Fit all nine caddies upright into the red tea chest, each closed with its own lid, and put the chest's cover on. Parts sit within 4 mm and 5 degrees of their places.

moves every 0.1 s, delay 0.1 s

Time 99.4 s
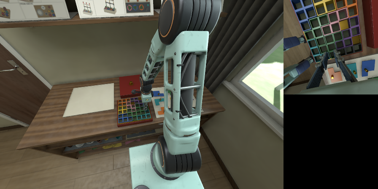C550 R508659356499600499484500599029e522513314

R550503537501501499500
R549502536
R548502536
R542504532501501500500e518515514
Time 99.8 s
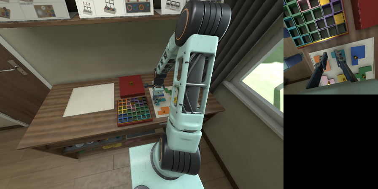C549 R530660372500600499485500599029e535518322

R534506526e514514513
R522508517e510512511
R513508509e505508508
R504505503e501504504
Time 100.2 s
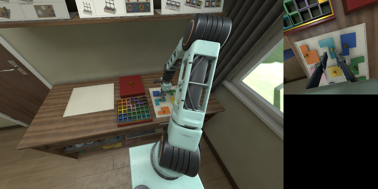C550 R545663383499600500486500599029e542524327

Re499501501
R499500500500500499500
hold
hold
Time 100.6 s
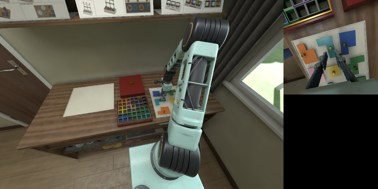C549 R546664384500600500486500599029e542526329

hold
R497503500
R493507500
R492508501
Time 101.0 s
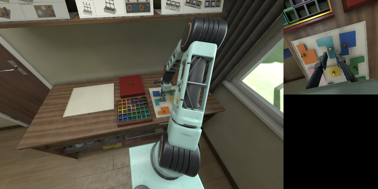C549 R545665384500600500486500599029e542526329

R493507501
R496506500
R499506500
R500508500
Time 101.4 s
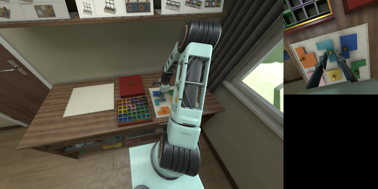C550 R543668384500600500486500599029e540527331

R500510500
R500508500
R501504500
R501502500
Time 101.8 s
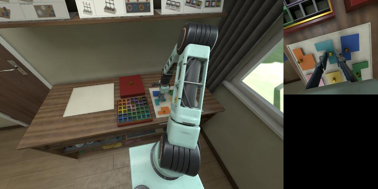C550 R543672384500600500486500599029e541530333

hold
hold
R500500500500500500471
hold
hold
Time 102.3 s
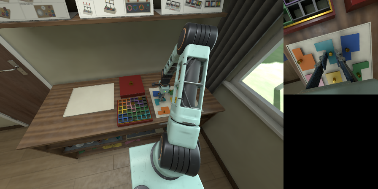C550 R543672384500600500486500599029e541530333

hold
hold
hold
hold
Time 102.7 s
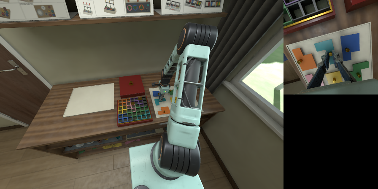C550 R543672384500600500486500599014e541530333

hold
R500488500
R500475500
R500463499
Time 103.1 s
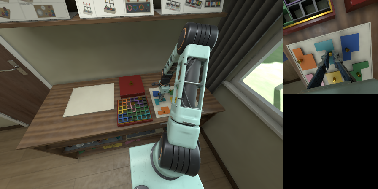C550 R543670384500600500486500599014e541529332

R498458498500502500500
R494462494500511501500
R490471489500522501500
R486485485499531500500
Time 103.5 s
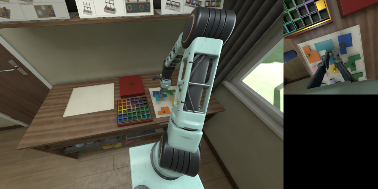C549 R542653383500600501494499600014e539519322

R484496482499537500500
R483501482499538500500
R483500482500538501500
R483500481500537501500
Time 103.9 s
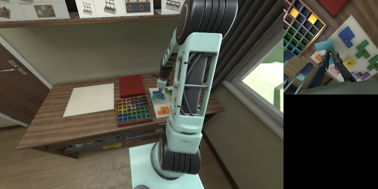C550 R535650375500600500545500589014e531514317

R483500481499539501500
R483500481499539500500
R483501481499538500500
R483501481499538501500
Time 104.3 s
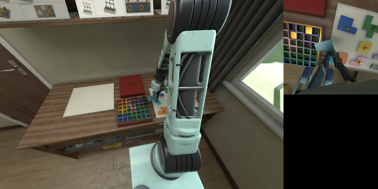C550 R528650367500600500586500551014e523511312

R484500482500538501500
R484500482500538500500
R483500481499538500500
R483500481499539501500
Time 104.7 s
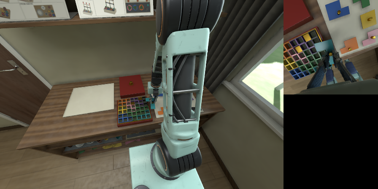C549 R520650359500600500600500495014e516509307

R483500481500538501500
R483500481500538501500
R483500482499538500500
R483500481499539500500
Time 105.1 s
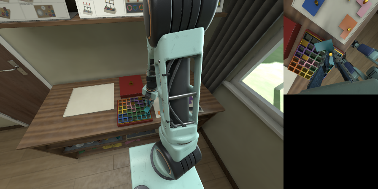C549 R513650351500600500581501441014e510507301

R483500481500537501500
R485502484500534501500
R488504487500529500500
R492507491499520500500
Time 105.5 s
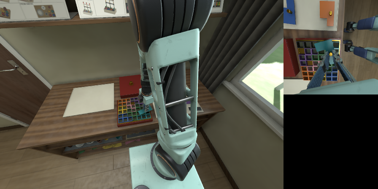C549 R505650343499600501537501407014e505506296

R495508494500511500500
R498505498500505500500
hold
hold
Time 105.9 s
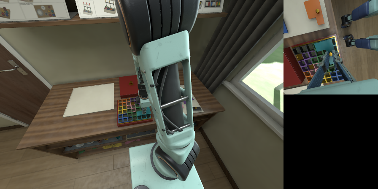C550 R503653341500600500517500402014e502507295

hold
B498500500
B494500500
B492500500
hold
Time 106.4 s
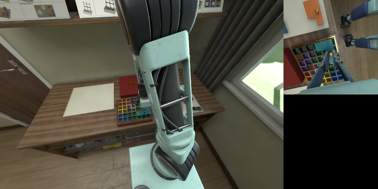C550 R503653340500600500517500401014e502507295

hold
hold
hold
hold
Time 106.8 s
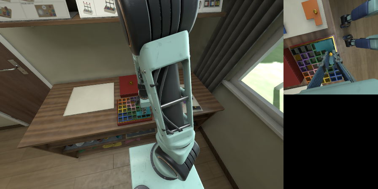C550 R503653340500600500517500402014e502507295

hold
hold
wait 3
R500510497
R500519495500501500500
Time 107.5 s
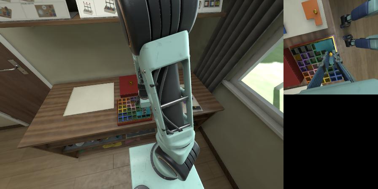C549 R503653341500600500517500402014e502507296

R500517497
R500511499
R500507500
R501506501
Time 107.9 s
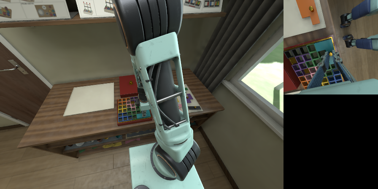C549 R503660339500600500517500401014e500510301

R500504500
R500503500
hold
hold
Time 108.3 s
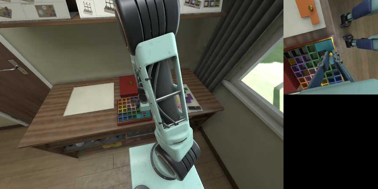C549 R503661339500600500517500401014e500511303

R500502500500500500515
hold
hold
hold
hold
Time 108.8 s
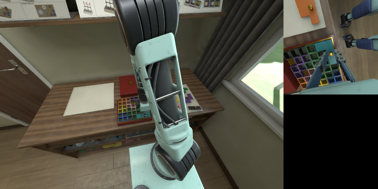C550 R503662339500600500517500401029e500511304

hold
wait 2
R501489500
R504480501
R518480505
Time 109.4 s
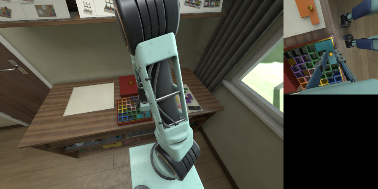C550 R503660339500600500516500401029e500510302

R536487511
R549498516500501500500
R555508517
R556513517500501499500
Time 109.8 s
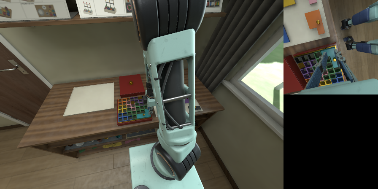C549 R517654344499600500516500401029e508508301

R556513517500501499500
R548513514500501499500
R540513512
R525512508
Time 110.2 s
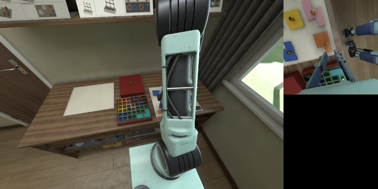C550 R540660350500600500515500401029e518513314

R513510504
R505505501
R501501501
R500500500500501500500
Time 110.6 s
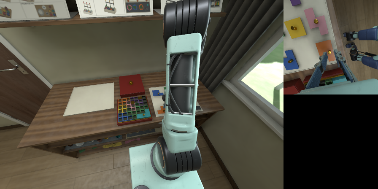C550 R548664352500600500515500401029e523516319

hold
hold
R497506503
R495512505500501500500
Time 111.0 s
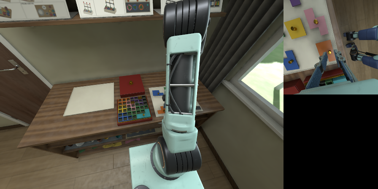C550 R548664352500600500514500401029e523516320

R496515504
R499515500
R500511500501500500500
R500506500
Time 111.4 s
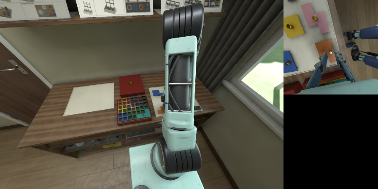C550 R546670354500600499513499401029e524520325

hold
hold
hold
R500500500500500500471
hold
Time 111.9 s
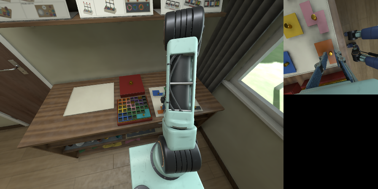C550 R546672354500600500513500401029e525521325

hold
hold
hold
hold
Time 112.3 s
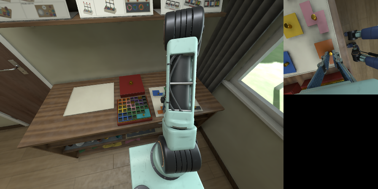C550 R546672354500600500513500401014e525521325

hold
hold
R500488500
R500474500
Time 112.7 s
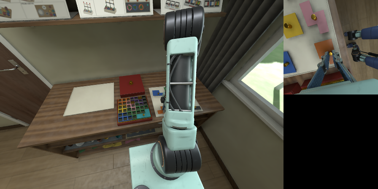C550 R546671353500600500513500401014e525521325

R500462499
R498458500499498500500
R488463503499488500500
R476473507500476499500
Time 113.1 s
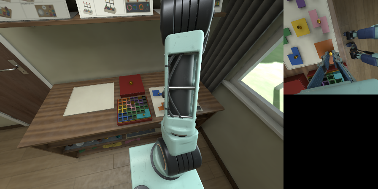C549 R546655354500600500516500401014e520512314

R468486509500466499500
R464496509499462500500
R463500510499461500500
R463500510500462500500
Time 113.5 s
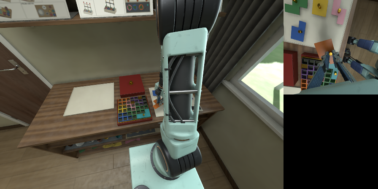C550 R532649358501600500563499422014e516509307

R463500510501462501500
R464500510500462501500
R464500510500462500500
R463500510500461500500
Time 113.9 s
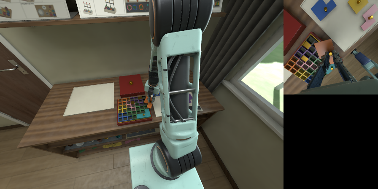C550 R515650362500600500596499470014e514510308

R463500509500461500500
R463500509500461501500
R463500510500461501500
R463500510501461501500
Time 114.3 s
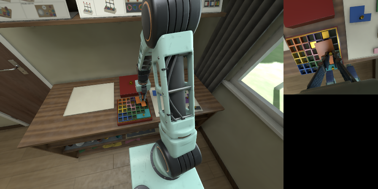C549 R499650367500600500595500530014e511512311

R463500510501462500500
R463500509500462500500
R463500510500462500500
R464500510500461501500
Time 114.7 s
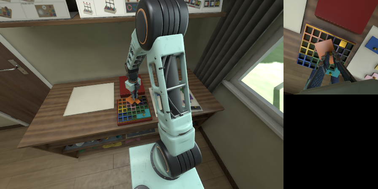C550 R483650371501600500563500578014e508515315

R463500509500461501500
R464500509501463500500
R467502509501466500500
R473504507500471500500
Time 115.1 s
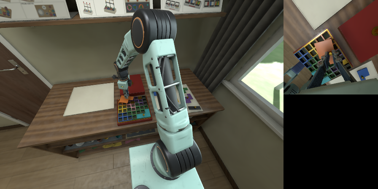C550 R467650375501600500510500599014e505520321

R482506505500480501500
R489508503501489501500
R495505501501495501500
hold
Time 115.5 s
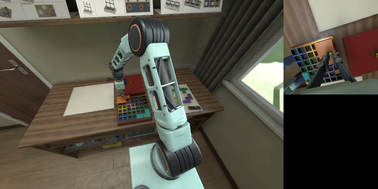C550 R460653377500600500483500599014e503525326

R501500500500500500500
hold
hold
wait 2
R501510501
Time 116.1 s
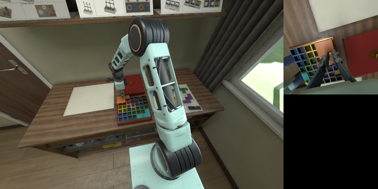C550 R460653378500600500483500599014e503525326

R503520503500501500500
R502519503
R500511501
R500507500
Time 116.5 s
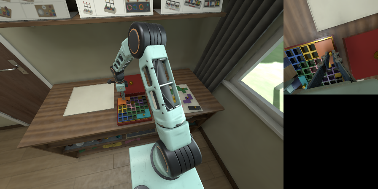C550 R461659378500600500484500599014e502529328

R500506500
R500505500
R500503500
hold
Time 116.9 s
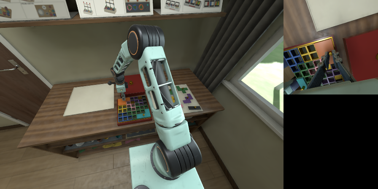C549 R461661378500600500484500599014e501530330

hold
R500502500500500500515
hold
hold
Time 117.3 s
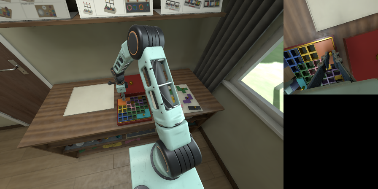C549 R461662378500600500484500599016e501530330

hold
hold
hold
R500489500
